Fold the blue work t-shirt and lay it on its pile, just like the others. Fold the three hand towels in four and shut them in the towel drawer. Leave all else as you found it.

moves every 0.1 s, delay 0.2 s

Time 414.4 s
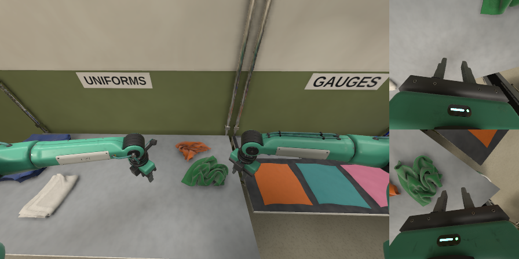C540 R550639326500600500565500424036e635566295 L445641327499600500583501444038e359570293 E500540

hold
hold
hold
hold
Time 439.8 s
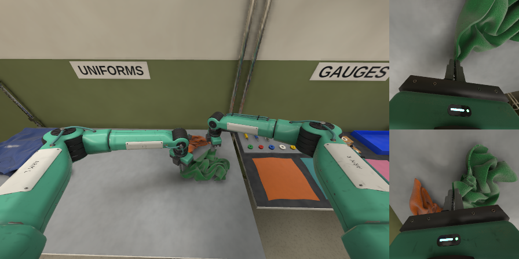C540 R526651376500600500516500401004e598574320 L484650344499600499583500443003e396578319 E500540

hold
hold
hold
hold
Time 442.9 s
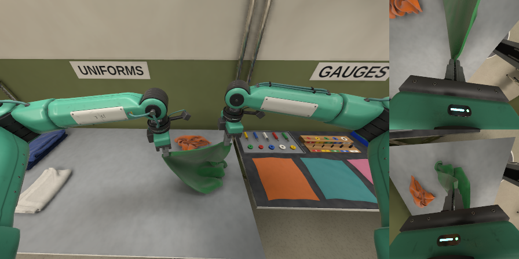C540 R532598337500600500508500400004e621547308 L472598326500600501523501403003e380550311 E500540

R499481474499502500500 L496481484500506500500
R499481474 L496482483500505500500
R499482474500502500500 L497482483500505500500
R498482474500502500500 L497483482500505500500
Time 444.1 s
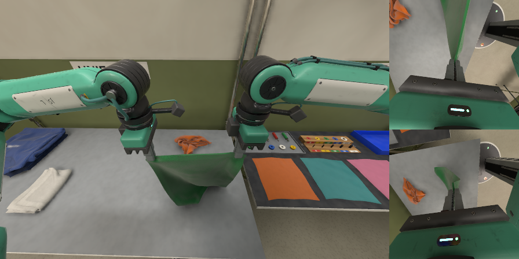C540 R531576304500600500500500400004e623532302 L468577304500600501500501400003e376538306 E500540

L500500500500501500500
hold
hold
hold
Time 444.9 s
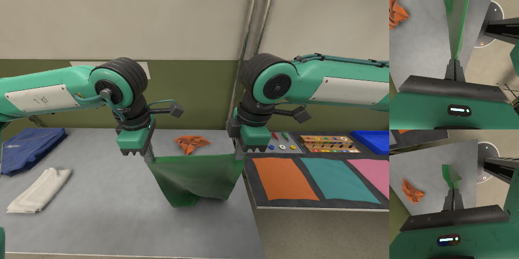C540 R531576304500600500500500400004e623532302 L467577304500600501499501400003e376538306 E500540

R500489499e500491501 L500489498e501490501
R500481498e500483500 L500481498e500482501
R500475498e500478500 L500475498e501478500
R500471498e500477500 L500471499e501476500
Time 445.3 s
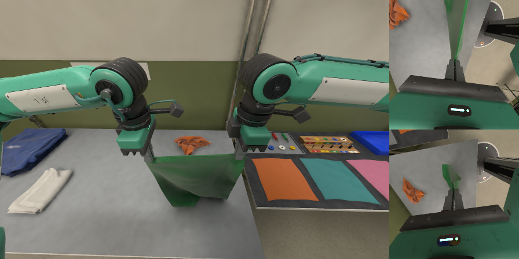C540 R531576304500600500500500400004e623531302 L467577304500600501499501400003e376537306 E500540

R500474499e500478500 L500474499e501478500
R500477499e500480500 L500477499e501480501
R500480499e500481501 L500480499e500481501
R500481499e500481501 L500481499e500481501
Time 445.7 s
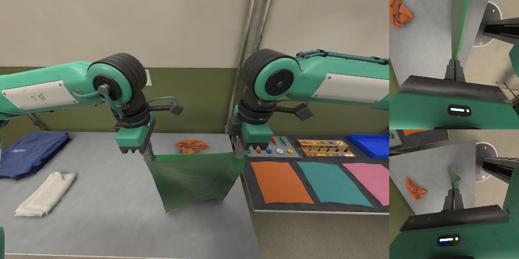C540 R531574304500600500500500400004e623530302 L467575304500600501499501400003e376536306 E500540

R500486499e500484501 L500486498e500484501
R500493498 L500493498
hold
hold
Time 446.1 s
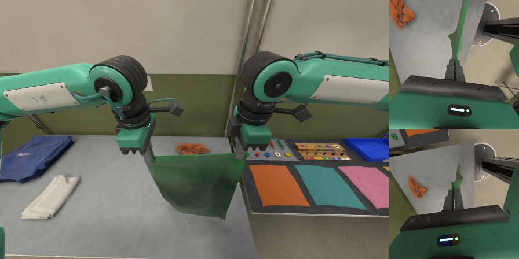C540 R531576304500600500500500400004e623532302 L468577304500600501499501400003e376538306 E500540

hold
hold
hold
hold
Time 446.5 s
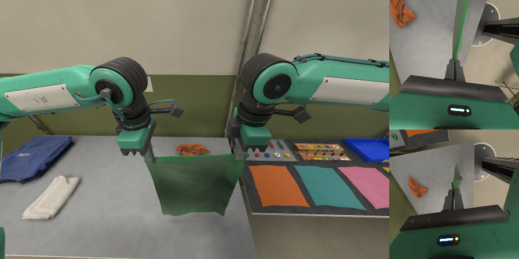C540 R531576304500600500500500400004e623532302 L468576304500600501499501400003e376538306 E500540

hold
hold
hold
hold
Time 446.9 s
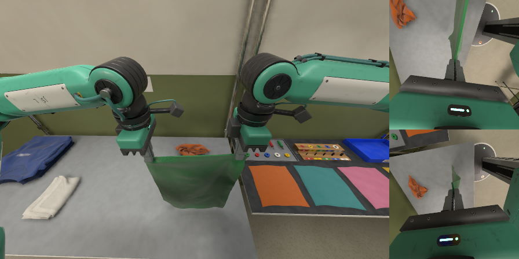C540 R531576304500600500500500400004e623532302 L468576304500600501499501400003e376538306 E500540

hold
hold
hold
hold
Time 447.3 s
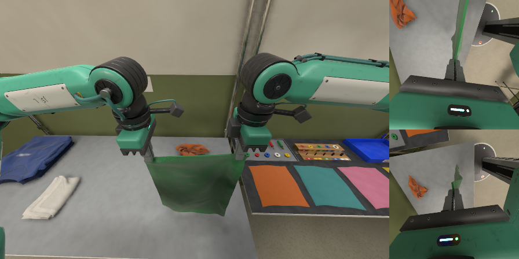C540 R531576304500600500500500400004e623532302 L468576304500600501499501400003e376538306 E500540

hold
hold
hold
hold
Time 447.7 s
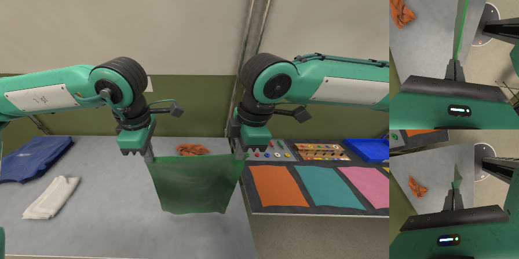C540 R531576304500600500500500400004e623532302 L468576304500600501499501400003e376538306 E500540

hold
hold
hold
hold
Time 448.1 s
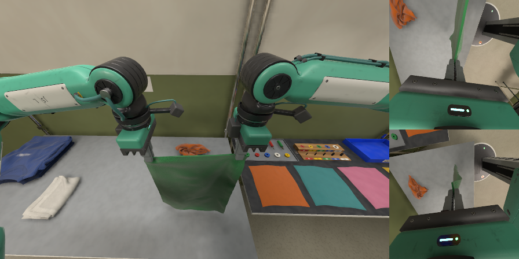C540 R531576304500600500500500400004e623532302 L468576304500600501499501400003e376538306 E500540

hold
hold
hold
B500502500
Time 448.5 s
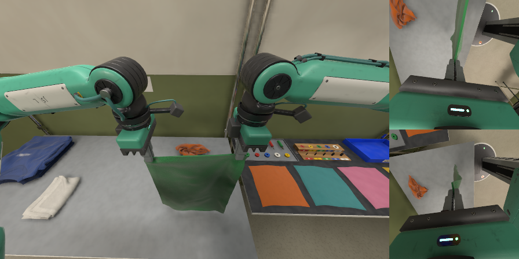C540 R531576304500600500500500400004e623532302 L468576304500600501499501400003e376538306 E500540

B500507500
B500515500
B500524500
B500533499
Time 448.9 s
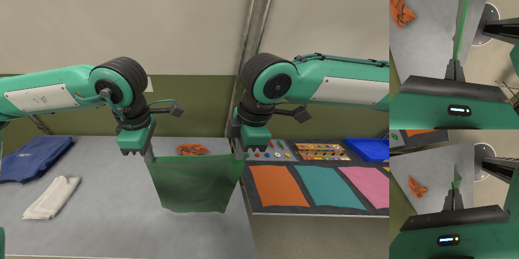C540 R531576304500600500500500400004e620532302 L467576304500600501499501400003e374538306 E500540

B500540499
B500547500
B500553500
R500499499 B500558499
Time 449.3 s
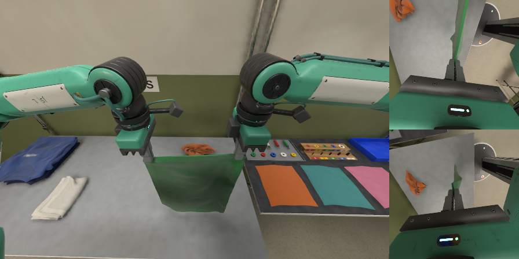C540 R530576304500600500500500400004e619531302 L467576304500600501499501400003e373538305 E500540

B500563499
B500566500
B500569500
B500570499
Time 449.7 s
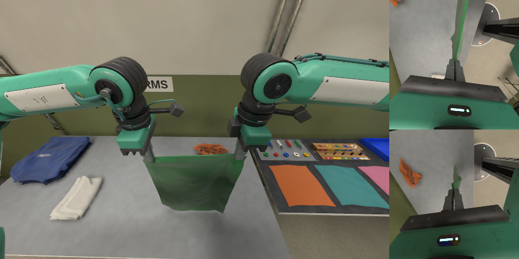C540 R531576304500600500500500400004e618532302 L467576304500600501499501400003e372538306 E500540

B500571499
B500570499
B500568500
B500565500
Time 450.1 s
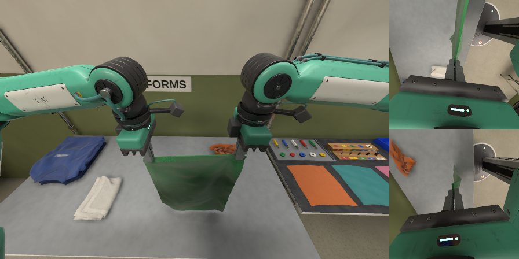C540 R531576304500600500500500400004e619532302 L468576304501600501499501400003e373538306 E500540

B500561499
B500557499
B500551500
B499544500
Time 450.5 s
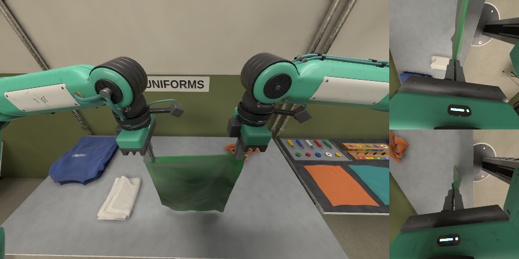C540 R531576304500600500500500400004e620532302 L468576304501600501499501400003e374538306 E500540

B499537499
B500529499
B501521500
B500512500
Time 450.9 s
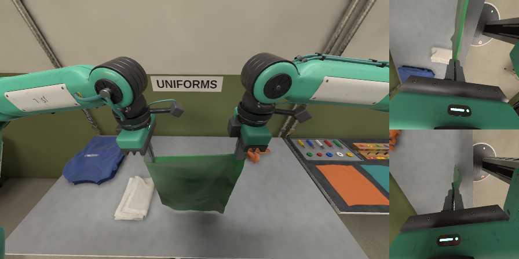C540 R531576304501600500500500400004e623532302 L468576304501600501499501400003e376538306 E500540

hold
hold
hold
hold
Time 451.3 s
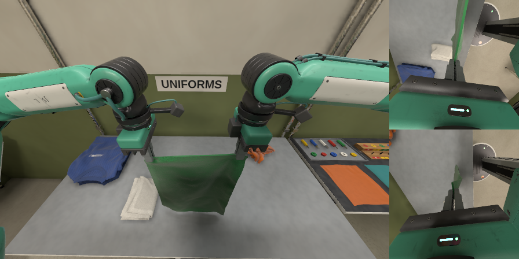C540 R531576304500600500500500400004e624532302 L468576304501600501499501400003e377538306 E500540

hold
hold
hold
hold
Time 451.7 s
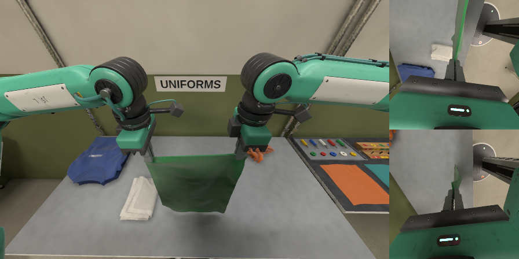C540 R531576304500600500500500400004e623532302 L468576304500600501499501400003e376538306 E500540

hold
hold
hold
hold
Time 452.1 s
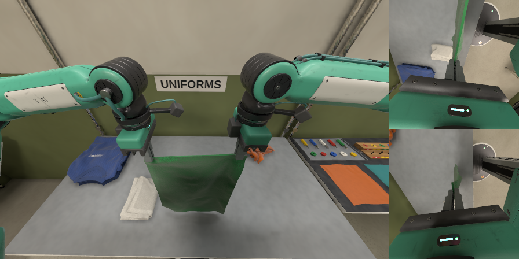C540 R531576304500600500500500400004e623532302 L468576304500600501499501400003e376538306 E500540

hold
hold
hold
hold
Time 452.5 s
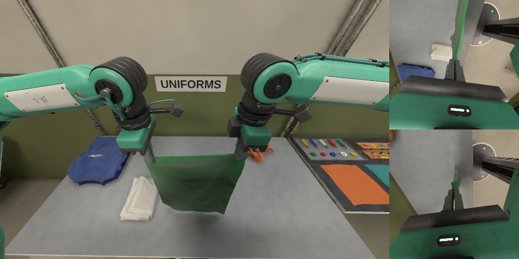C540 R531576304500600500500500400004e623532302 L468576304501600501499501400003e376538306 E500540

hold
hold
hold
hold
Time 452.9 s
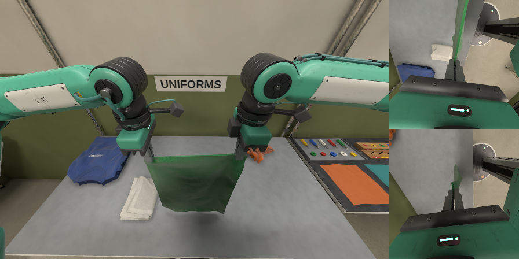C540 R531576304500600500500500400004e623532302 L468576304500600501499501400003e376538306 E500540

hold
hold
hold
hold
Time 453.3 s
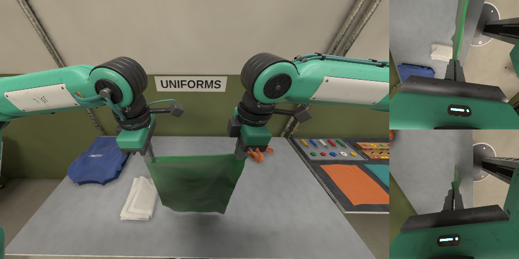C540 R531576304500600500500500400004e623532302 L468576304500600501499501400003e376538306 E500540

hold
hold
R500510500 L500510500
R500521503500499500500 L500520501500499501500
R500523507 L500522505499499501500
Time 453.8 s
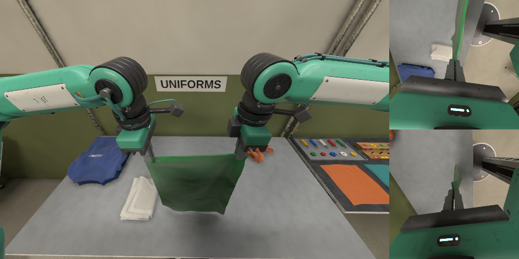C540 R531578304500600500500500400004e623533303 L468578304500600501499501400003e376539306 E500540

R501520511 L500519510
R500517516 L499516515
R500515519501500500500 L499515518
R500514519 L499514520
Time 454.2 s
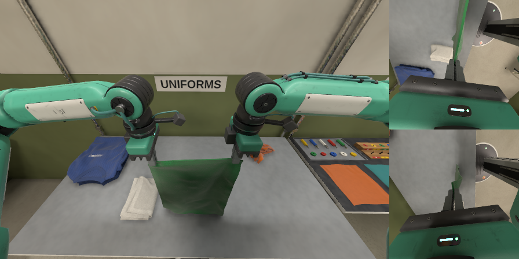C540 R531587309500600500501500400004e623539304 L467587309500600500500500400003e376545307 E500540

R500514519 L500515519
R500516519e500508503 L500515518
R500516518 L500515518
R500515517 L499515518
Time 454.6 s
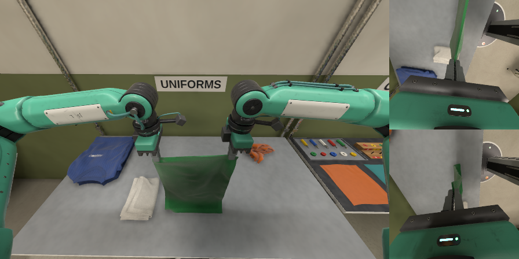C540 R531594318500600500501500400004e623543306 L467594318500600500500500400003e376550308 E500540

R500515518 L500516518
R500515518 L500516518e501507502
R500516518 L500516517
R500516518 L500515517
